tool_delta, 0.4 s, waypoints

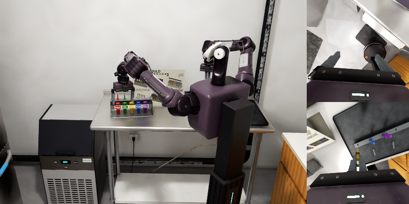R 396 805 2102, 0 100 0, 95 0 -32, 6. L -183 779 1683, -6 100 0, 89 6 46, 110. Base. Camera 1067, 0 42 91, 100 0 0

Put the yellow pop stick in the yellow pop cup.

R518493492500500510494 L501500501500500500500 B500500500
